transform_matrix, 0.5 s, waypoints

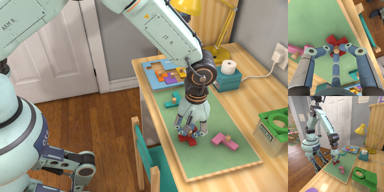R 525 -99 48, 0 0 -100, -49 87 0, 18, tips 0 -16 147, 16 9 147, -14 8 147. Base. Camera 324 -545 641, 9 73 -68, 99 -16 -4
matrix: -0.873 -0.488 0.002 0.525 -0.488 0.873 0.001 -0.099 -0.002 0.000 -1.000 0.048; gripper: 0.018; thumb: 0.000 -0.016 0.147; index: 0.016 0.009 0.147; middle: -0.014 0.008 0.147
base: 0.000 0.000 0.000

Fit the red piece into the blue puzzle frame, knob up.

matrix: -0.869 -0.494 0.003 0.525 -0.494 0.869 -0.003 -0.099 -0.001 -0.004 -1.000 0.045; gripper: 0.000; thumb: 0.000 -0.004 0.142; index: 0.002 0.001 0.140; middle: 0.001 0.000 0.140
base: -0.001 0.000 0.000
